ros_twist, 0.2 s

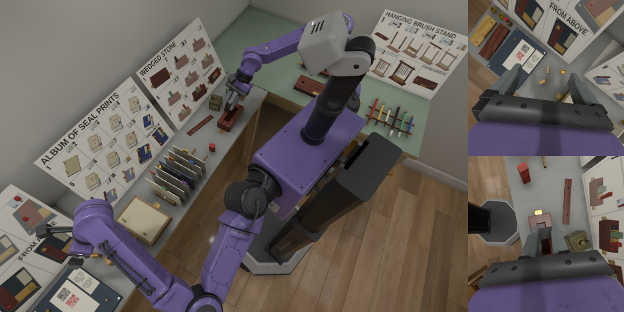R 434 -72 119, 4 52 -86, 96 21 17, 24. L 323 640 198, 29 44 -85, 69 -71 -14, 94. Base. Camera -43 462 949, 31 -39 -87, -72 -69 5

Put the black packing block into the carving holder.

right_twist: {linear: {x: -0.043, y: 0.038, z: -0.053}, angular: {x: 0.01, y: -0.06, z: 0.08}}
right_gripper: {position: 0.000}
left_twist: {linear: {x: 0.000, y: 0.000, z: 0.000}, angular: {x: 0.00, y: 0.00, z: 0.00}}
left_gripper: {position: 0.094}
cmd_vel: {linear: {x: 0.000, y: 0.000}, angular: {z: 0.00}}
